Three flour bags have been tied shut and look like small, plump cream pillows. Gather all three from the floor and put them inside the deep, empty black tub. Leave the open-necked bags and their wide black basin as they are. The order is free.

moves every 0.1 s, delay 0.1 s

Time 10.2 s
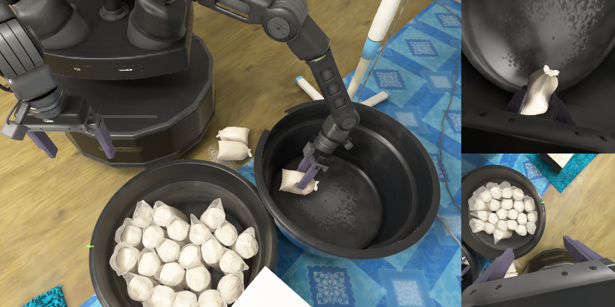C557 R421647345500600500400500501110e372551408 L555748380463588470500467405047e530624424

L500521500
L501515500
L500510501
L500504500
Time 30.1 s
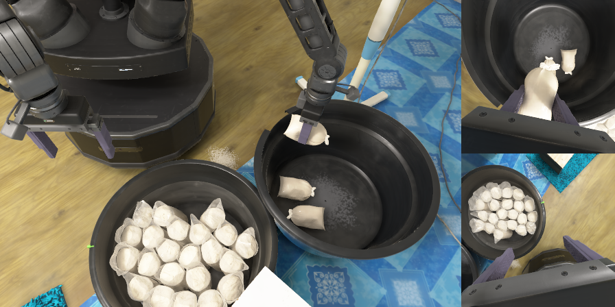C557 R421647345500600500400500501110e372551408 L558698393499600500458500409055e506566412

L535541504499505499500
L530544504500505499505
L526546505500505498500
L523547506499505498500
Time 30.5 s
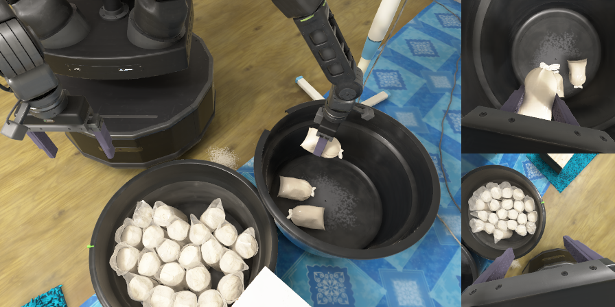C557 R421647345500600500400500501110e372551408 L571718395499600501451500413055e518586410

L520548507499505499500
L516549507500504499500
L513550506500503499500
L509545504499502499500
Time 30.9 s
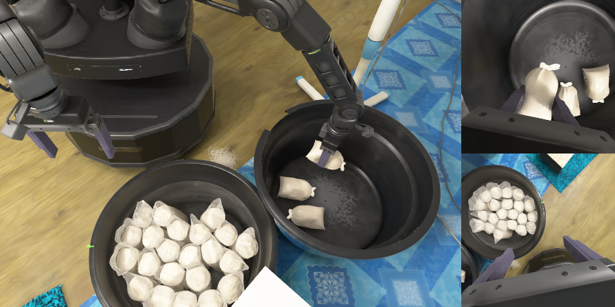C557 R421647345500600500400500501110e372551408 L579740398499600501446500416055e525609413

L505538502
L502529500500501499500
L500523500
L500517500
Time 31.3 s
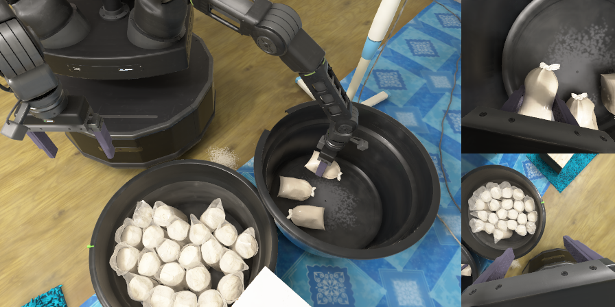C557 R421647345500600500400500501110e372551408 L580755399500600500444500417055e525625415

L500512500
L500506499
hold
L500498500
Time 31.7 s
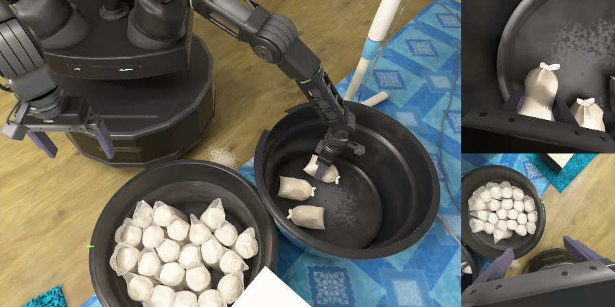C557 R421647345500600500400500501110e372551408 L580759399500600500445500417055e525629416

hold
L500499500500500500527
hold
hold
hold
